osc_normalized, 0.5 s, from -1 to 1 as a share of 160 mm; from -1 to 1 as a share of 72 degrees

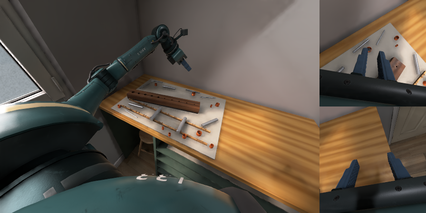R 471 -351 233, 64 0 -77, 0 -100 0, 60. L 638 241 196, 50 -49 -71, -70 -72 1, 21. Base. Head 35 42. Camera 99 47 418, 61 42 -67, 57 -82 0

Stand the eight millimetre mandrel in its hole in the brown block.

[0.000, 0.000, 0.000, 0.000, 0.000, 0.000, -0.08, 0.000, 0.000, 0.000, 0.000, 0.000, 0.000, 0.62, -0.024, 0.455, -0.151, 0.000, 0.000]
